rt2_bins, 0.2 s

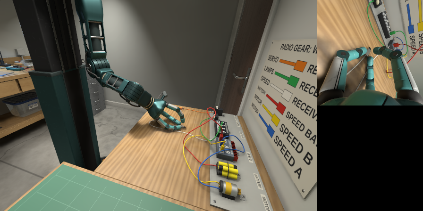R 480 -89 21, 87 -3 -50, 22 -87 44, 20, tips 0 -19 153, 15 9 152, -16 9 153. Base. Camera 457 -636 353, -12 90 -42, 99 15 5

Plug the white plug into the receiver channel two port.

0 132 128 125 128 128 128 220 128 128 128 128 128 128 128 128 128 128 128 128
